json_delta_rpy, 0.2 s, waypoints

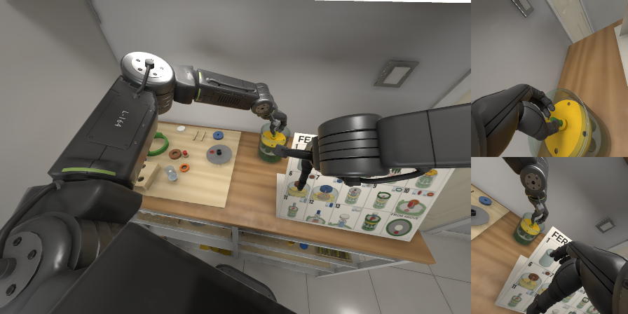R 402 -30 1106, 0 0 -100, 100 0 0, 81, tips 13 -10 103, 18 89 104, 3 90 105, -11 90 102, -24 88 86. L 644 84 1004, 5 0 -100, -86 52 -4, 15, tips 14 -28 103, 19 -58 104, 5 -54 103, -8 -34 53, -18 -33 48. Base. Head 24 49. Camera 125 32 1423, 59 27 -76, 41 -91 0

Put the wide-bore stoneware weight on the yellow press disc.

{"right": {"position": {"x": 0.0, "y": 0.2, "z": 0.0}, "rotation": {"roll": -0.1, "pitch": 0.0, "yaw": 0.0}}, "left": {"position": {"x": -0.9, "y": 0.4, "z": 29.3}, "rotation": {"roll": 0.0, "pitch": 0.1, "yaw": 0.0}, "grip": 0.34, "thumb": {"thumb_x": -1.0, "thumb_y": 10.0, "thumb_z": 2.0}, "index": {"index_x": 1.0, "index_y": -2.0, "index_z": 1.0}, "middle": {"middle_x": 0.0, "middle_y": -5.4, "middle_z": 2.1}, "ring": {"ring_x": -0.2, "ring_y": 0.4, "ring_z": 2.3}, "little": {"little_x": 0.0, "little_y": 0.0, "little_z": 1.0}}, "base": {"forward": -0.1, "left": 0.1, "turn_left": 0.0}}
